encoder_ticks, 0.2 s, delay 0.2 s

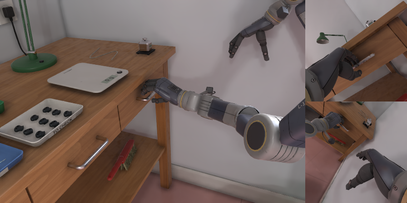R joints 88 25 -50 129 40 -105 -10, 356 -349 813, 0 0 -100, 100 0 0, 96, tips 15 -12 123, 21 106 124, 4 106 125, -13 107 122, -28 104 102. L joints -33 41 -30 32 -96 -44 123, 654 -156 702, 81 -14 -57, -56 10 -82, 26, tips 15 -26 125, 21 -67 126, 4 -68 125, -12 -68 122, -28 -70 109. Torso joints 435. Camera 259 604 1160, 40 -77 -49, -90 -43 -6
3044,2329,1482,3510,2507,854,1931,96,15,-12,123,21,106,124,4,106,125,-13,107,122,-28,104,102,1678,2511,1708,2406,956,1544,3445,26,15,-26,125,21,-67,126,4,-68,125,-12,-68,122,-28,-70,109,435

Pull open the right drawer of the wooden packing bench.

3044,2329,1482,3510,2507,854,1931,96,15,-12,123,21,106,124,4,106,125,-13,107,122,-28,104,102,1678,2511,1709,2407,956,1544,3444,10,15,-33,125,21,-57,126,4,-59,125,-12,-59,122,-28,-61,109,435
